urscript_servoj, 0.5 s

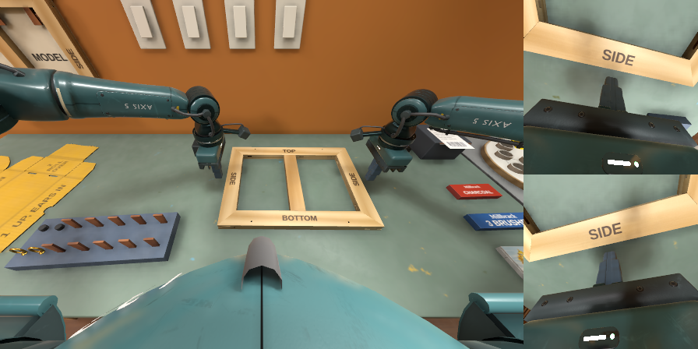R joints 108 59 -117 102 -85 78 -49, 455 -320 836, 0 -3 -100, 100 -1 0, 0. L joints 105 31 -113 99 -80 75 -27, 463 128 838, 0 2 -100, -100 1 0, 0. Torso joints 288. Base. Head 0 47. Camera 109 0 1215, 68 0 -73, 0 -100 0
servoj([1.8873, 1.0367, -2.0414, 1.7834, -1.4761, 1.3663, -0.8580]) # right
rq_move(255) # right
servoj([1.8340, 0.5481, -1.9686, 1.7290, -1.3876, 1.3020, -0.4748]) # left
rq_move(255) # left
set_torso([0.288])
set_base([0.000, 0.000, 0.0000])
set_head([0.0001, 0.8217])

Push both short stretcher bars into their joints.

servoj([1.8468, 0.9752, -2.0474, 1.7768, -1.5014, 1.3419, -0.7990]) # right
rq_move(253) # right
servoj([1.8142, 0.4827, -2.0003, 1.7136, -1.4056, 1.2699, -0.4228]) # left
set_base([0.000, 0.000, 0.0002])
